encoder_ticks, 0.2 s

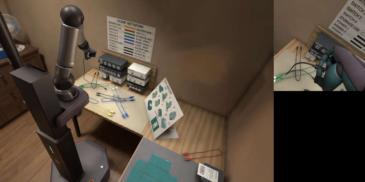R joints 27 18 57 123 108 -22 -94, 467 173 337, 0 14 -99, 100 4 1, 0, tips 17 36 106, 19 55 108, 6 45 63, -10 42 56, -22 42 51. Torso joints 782. Base. Camera -411 -650 997, 71 29 -64, 45 -89 9
2359,2252,2691,3447,3279,1796,974,0,17,36,106,19,55,108,6,45,63,-10,42,56,-22,42,51,782,0,0,2048

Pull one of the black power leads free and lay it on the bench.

2603,2180,2944,3395,3595,1729,678,0,19,52,97,22,40,98,6,45,63,-10,42,56,-21,41,52,783,0,0,2048
